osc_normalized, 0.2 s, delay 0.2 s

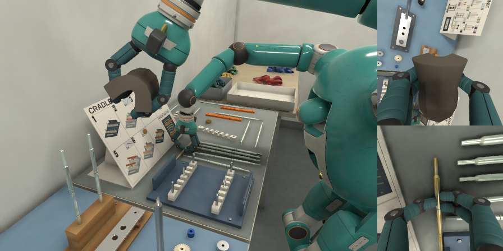R 580 -107 2, 2 -1 -100, -95 30 -2, 3, tips 0 -14 130, 12 7 131, -12 7 130. L 615 410 409, 51 10 -86, 86 -2 51, 23, tips 0 21 146, 12 -20 147, -12 -19 147. Base. Camera 476 787 554, 9 -90 -43, -99 -11 1

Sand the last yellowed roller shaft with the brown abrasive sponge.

[-0.002, 0.000, 0.109, 0.000, 0.000, 0.000, 1.00, 0.000, 0.000, 0.000, 0.000, 0.000, 0.000, 0.000, 0.000, 0.000, -0.087, -0.216, 0.002, -0.018, 0.165, 0.000, 0.68, 0.000, 0.000, 0.000, 0.000, 0.000, 0.000, 0.000, 0.000, 0.000, 0.000, 0.000, 0.000]
